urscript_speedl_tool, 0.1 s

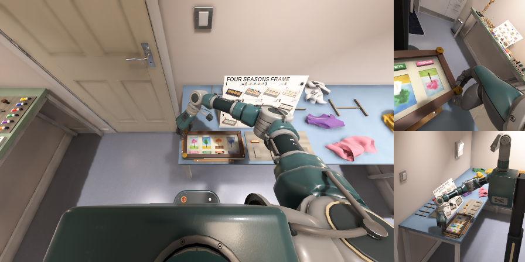R -61 662 348, 1 100 1, -80 1 -60, 27, tips 15 25 124, 24 66 125, 7 69 125, -10 43 56, -22 42 51. Base. Head 0 62. Camera 1494, 0 88 47, 100 0 0

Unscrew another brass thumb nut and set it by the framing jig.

speedl(in_tool([0.004, 0.003, -0.003, 0.00, 0.03, 1.77]), a=5)
rq_move(181)
set_thumb([0.000, 0.000, 0.000])
set_index([0.000, 0.000, 0.000])
set_middle([0.000, -0.013, -0.001])
set_ring([0.000, 0.000, 0.000])
set_little([0.000, 0.000, 0.000])
set_base([0.000, 0.000, 0.00])
set_head([0.00, 0.00])
